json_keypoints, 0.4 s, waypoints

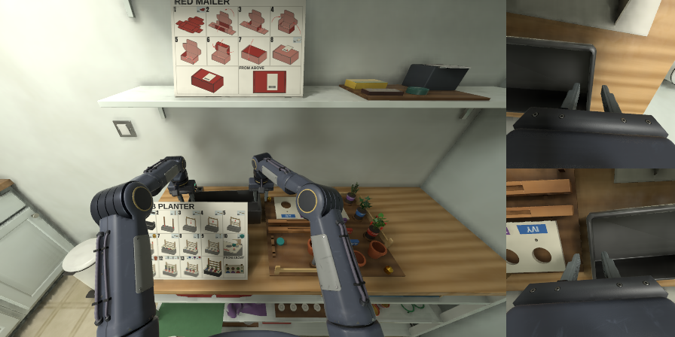R 653 -43 107, 4 0 -100, -4 100 0, 40. L 638 313 106, 3 0 -100, -4 100 0, 40. Base. Camera 62 0 718, 81 -1 -59, -1 -100 0
{"right": {"points": [648.1, -43.3, 227.3, 654.1, -73.0, 107.3, 651.8, -13.1, 107.4]}, "left": {"points": [633.7, 312.4, 226.1, 636.3, 342.8, 106.1, 638.8, 282.5, 106.1]}, "base": [0.0, 0.0, 0.000]}

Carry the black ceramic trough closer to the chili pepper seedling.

{"right": {"points": [649.5, -42.3, 182.1, 655.8, -71.4, 62.1, 653.6, -12.3, 62.2]}, "left": {"points": [635.2, 313.2, 180.7, 638.8, 343.5, 60.8, 641.3, 283.2, 60.8]}}
